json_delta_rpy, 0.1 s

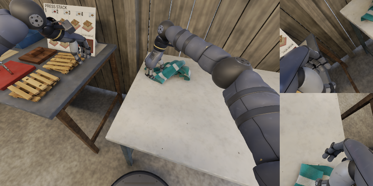R 645 -96 66, 21 -30 -93, -48 80 -36, 47, tips 15 16 125, 24 78 125, 6 79 125, -10 40 66, -21 39 60. L 592 251 193, 0 0 -100, -94 33 0, 31, tips 15 -24 125, 21 -69 126, 4 -69 125, -13 -70 121, -28 -71 109. Base. Head 0 49. Camera 128 0 484, 66 0 -75, 0 -100 0

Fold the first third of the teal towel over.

{"right": {"position": {"x": 0.2, "y": -1.0, "z": -0.1}, "rotation": {"roll": 1.1, "pitch": 0.7, "yaw": -1.1}, "grip": 0.40, "thumb": {"thumb_x": 0.0, "thumb_y": -2.4, "thumb_z": 0.0}, "index": {"index_x": 0.1, "index_y": 1.1, "index_z": 0.1}, "middle": {"middle_x": 0.0, "middle_y": 1.1, "middle_z": -0.4}, "little": {"little_x": -0.3, "little_y": 0.0, "little_z": -1.0}}}
